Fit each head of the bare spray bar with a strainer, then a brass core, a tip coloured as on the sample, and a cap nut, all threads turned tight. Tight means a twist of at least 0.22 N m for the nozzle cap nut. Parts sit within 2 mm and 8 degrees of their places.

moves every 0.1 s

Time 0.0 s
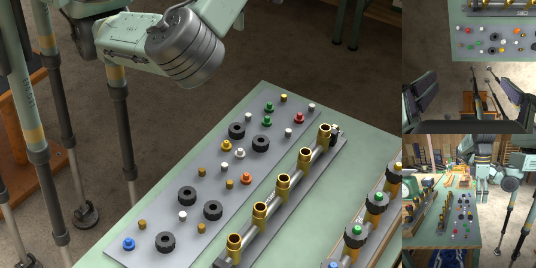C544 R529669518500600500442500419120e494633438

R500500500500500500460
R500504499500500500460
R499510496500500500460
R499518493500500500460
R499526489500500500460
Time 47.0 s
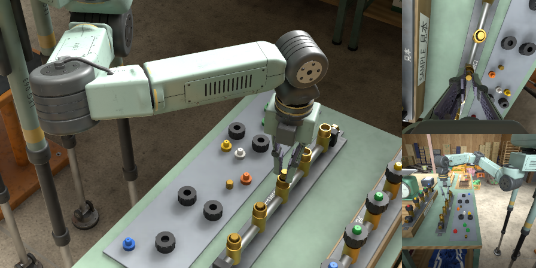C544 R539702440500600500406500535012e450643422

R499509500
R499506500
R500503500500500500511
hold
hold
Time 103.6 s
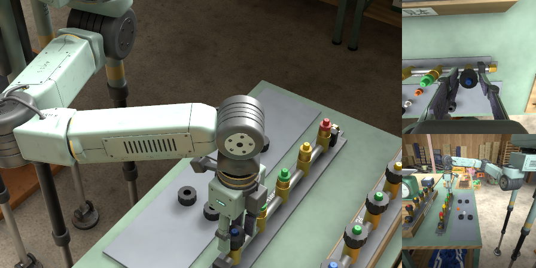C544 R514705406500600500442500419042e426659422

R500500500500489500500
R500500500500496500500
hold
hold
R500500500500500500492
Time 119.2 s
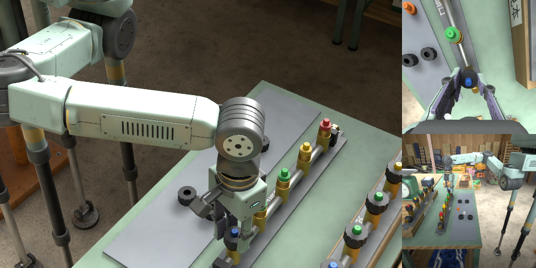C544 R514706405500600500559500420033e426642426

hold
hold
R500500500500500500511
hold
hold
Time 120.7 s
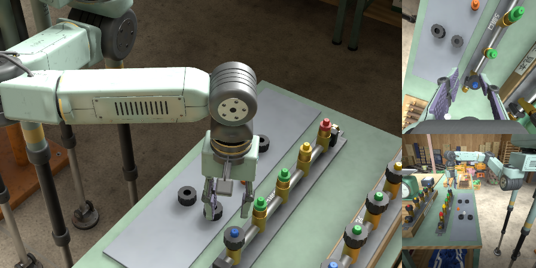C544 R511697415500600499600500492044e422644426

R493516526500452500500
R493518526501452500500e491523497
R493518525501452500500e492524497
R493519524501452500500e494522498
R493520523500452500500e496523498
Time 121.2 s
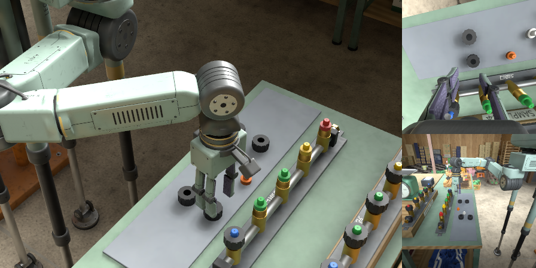C544 R507706428500600500573500568044e417655425

R495520519500452500500
R497518513500451500500
R498512507500458500500
R499507503500468501500
R500504501500479501500
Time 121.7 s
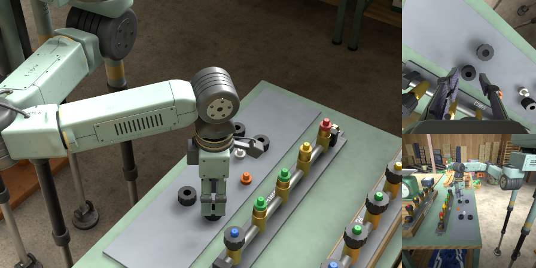C544 R506715434500600500497500600044e416664424

R500501499500491500500
R500500499
hold
hold
hold
R500506500
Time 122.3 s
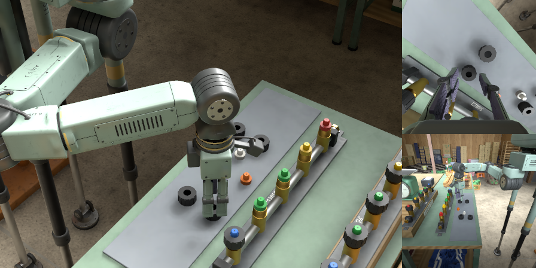C544 R506715434500600500493500600044e416665424

R500513499
R500515499
R500513500
R500508500
R500504500500500500484
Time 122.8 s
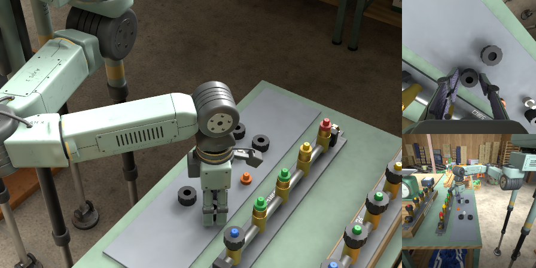C544 R506722434500600500493500600044e416668424

hold
hold
R500499500
hold
hold
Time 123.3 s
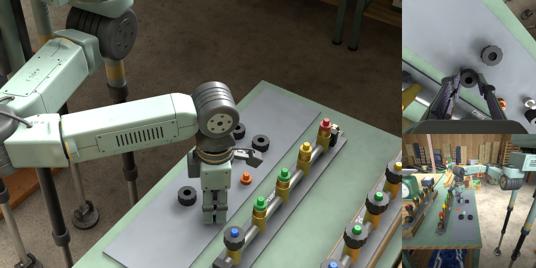C544 R506721434500600500493500600033e416668424

R500499500500500500492
R500495500
R500490500500498500500
R500483500500489500500
R501476500501477500504
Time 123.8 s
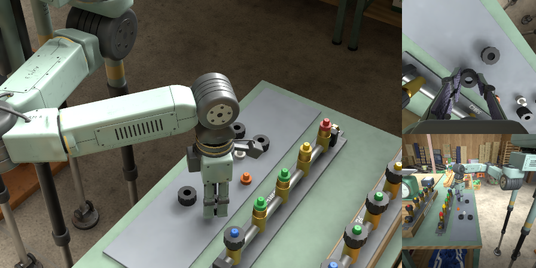C544 R506717434500600499486501599033e416666424

R503471498501463500500e505480500
R505468497500453500500e507476500
R509467495500448500500e509470501
R513471493500448500500e515477499
R519477490500448500500e520481497
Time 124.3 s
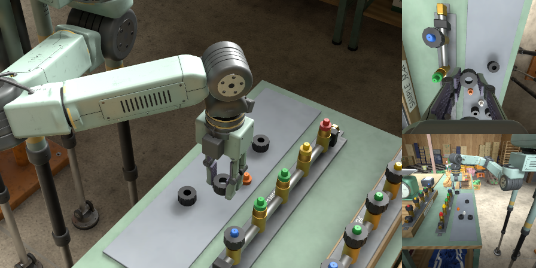C544 R511699431500600500411500545033e421654424

R525484487500449500500e525489494
R528490485500449500500e528491494
R529496484499448500500e527492495
R524499487499447499500e523501495
R518502491500448499500e517503496
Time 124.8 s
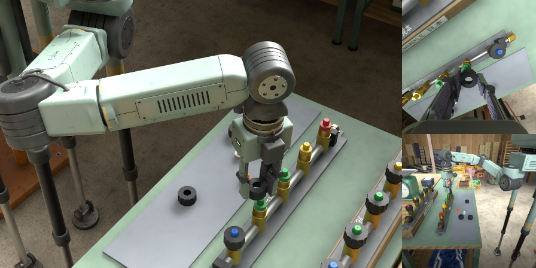C544 R525695424500600501413500450033e435650421

R509504495500458499500e507496500
R502503498499471500500e500496501
R500502500499484500500
hold
hold
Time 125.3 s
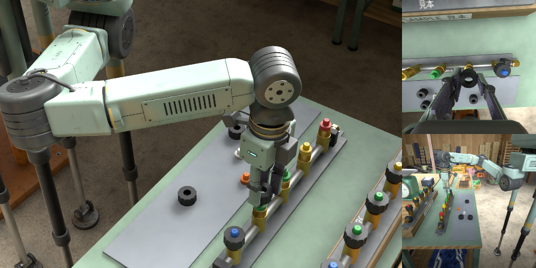C544 R526696423500600500437500422033e437649421

hold
hold
R499506500
R499512500
R500514500
R500513500
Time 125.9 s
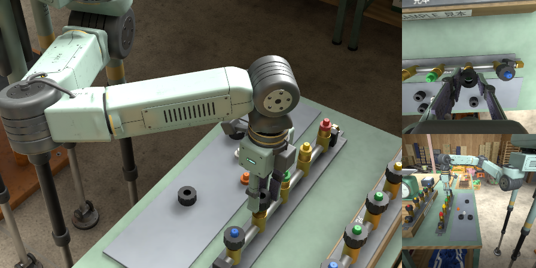C544 R526701423500600500437500422033e437651421

R500511500
R500508500
R500505500
R500503500500502499500
R500502500500513500500
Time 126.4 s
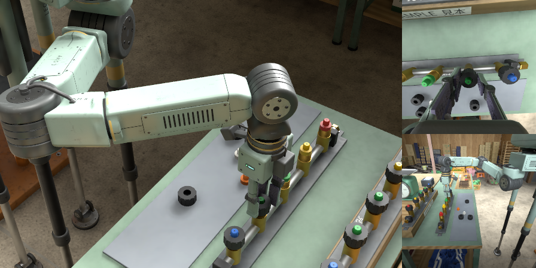C544 R526704423500600500436500423033e436653420

R500502500500527500500
R500502500500542500500
R500502500500551500500
R500502500500555500500
R500502500500555500500
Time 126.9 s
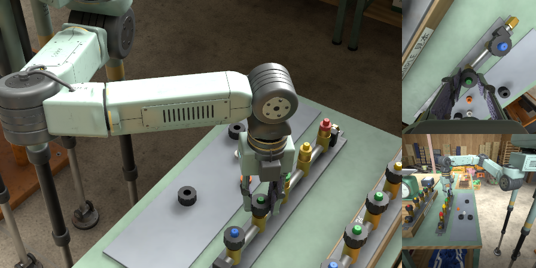C544 R526704423500600500400500490033e436648422

R500502500500555500500
R500502500500557500500
R500502500500556500500
R500502500500555500500e499496501
R500502500500555500500
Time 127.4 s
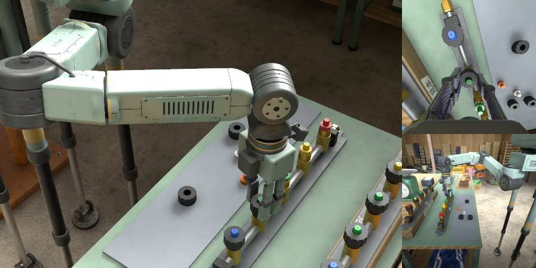C544 R526704423500600500450500587033e436642423

R500502500500555500500e499497501
R499502500500554500500e498505499
R499502500500555500500
R499502500500556500500e499500500
R499502500500556500500e499503499
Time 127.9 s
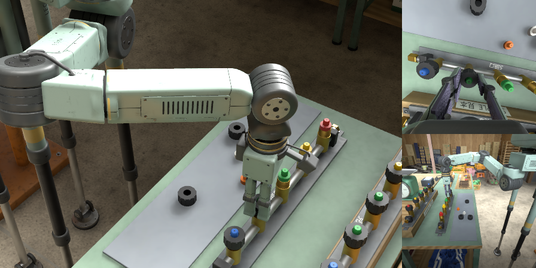C544 R527704423500600500549500587033e436641424

R499502500500555500500
R499502500500556500500e500501500
R499502500500555500500e500503499
R499502500500555500500e500499500
R499502500500556500500e500503499
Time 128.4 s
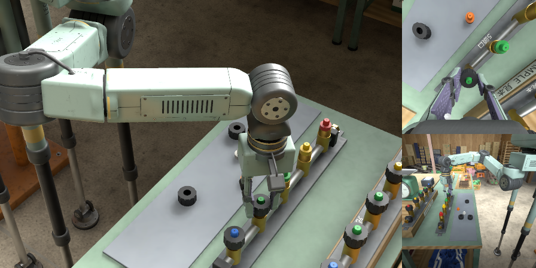C544 R527704423500600499600500502033e436641424

R499502500501555500500
R499502500501548500500e500500500
R499502501500538500511e500509497
R499502501500511500500
R500501500500482500500
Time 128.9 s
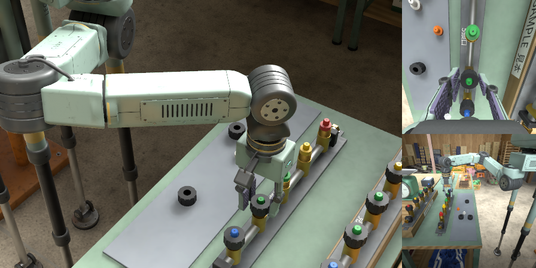C544 R526705423500600500587499450044e436643423

R500499500500462500500
R500500500500451501500
R500501500500448501500
R500500500500448500500e501516496
R500500500500447500500
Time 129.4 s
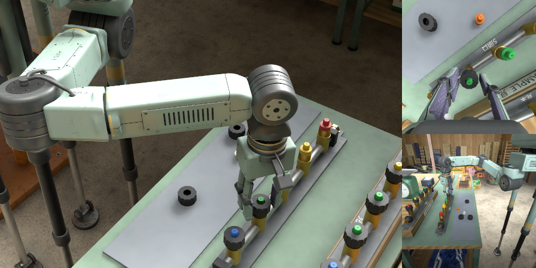C544 R526705423500600500591500540044e436650421

R500500500500446500500
R500500500500448500500
R500500500500447500500
R500500500500447500500
R500500500500447500500
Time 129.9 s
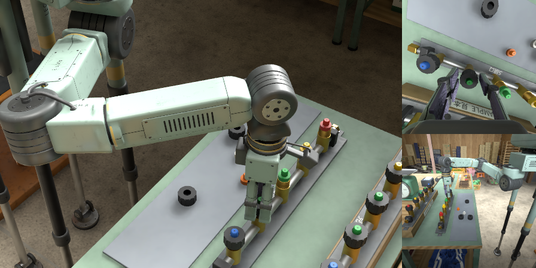C544 R526705423500600500524500597044e437656420

R500501500500448500500
R500500500500446500500e500499500
R500500500500447500500e500494501
R500500500500446500500
R500500500500448500500
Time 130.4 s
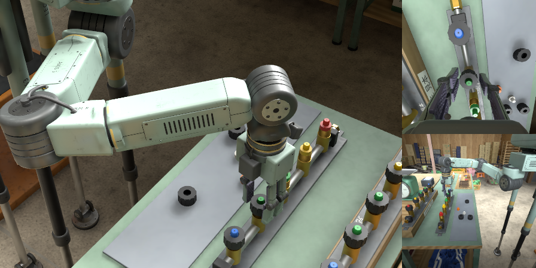C544 R526705423500600500424500565044e437657420

R500500500500447500500e501499500
R500500500500447500500e501493501
R500500500500447500500
R500500500500448500500
R500500500500446500500
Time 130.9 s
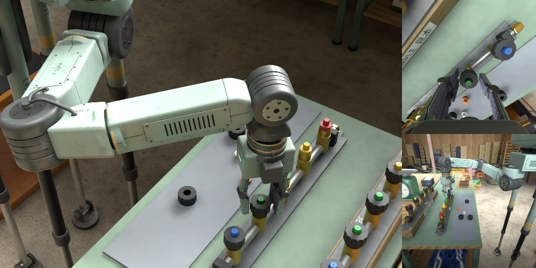C544 R526705423500600500405500470044e437659419

R500500500500447500500e499494501
R500500500500449500500e498488502
R500500500500452500500
R500500500500459500484
R500500500500474500500
